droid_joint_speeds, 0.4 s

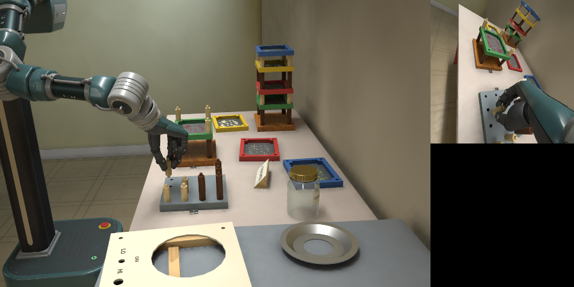R joints 1 52 8 71 86 -72 -73, 439 -479 84, 0 -1 -100, 70 72 0, 7, tips 15 36 124, 24 58 126, 6 58 125, -10 40 61, -21 40 55. Torso joints 670. Base. Camera 503 -1445 469, 5 94 -33, 100 -7 -4

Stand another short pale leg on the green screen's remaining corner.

[0.09, 0.01, -0.27, 0.52, -0.01, -0.17, 0.12, 1.00, 0.003, 0.012, -0.007, 0.000, -0.005, -0.001, 0.000, -0.006, -0.004, 0.000, 0.003, -0.006, -0.003, 0.002, -0.007, 0.000, 0.000, 0.000, 0.000]
